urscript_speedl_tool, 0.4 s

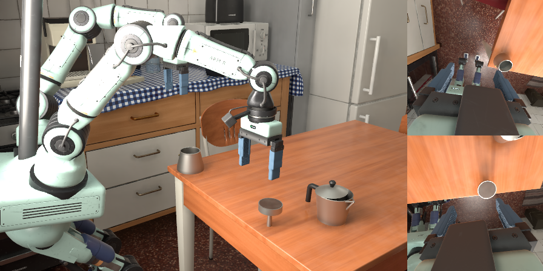R 134 387 873, -1 100 0, 59 0 -81, 94. L -99 295 1353, 0 100 0, 56 0 -83, 94. Camera 1291, 0 33 94, 100 0 0

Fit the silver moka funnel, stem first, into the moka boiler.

speedl(in_tool([-0.008, 0.079, 0.055, 0.00, 0.01, -0.01]), a=5) # right
rq_move(0) # right
speedl(in_tool([0.000, 0.000, 0.000, 0.00, 0.00, 0.00]), a=5) # left
rq_move(0) # left
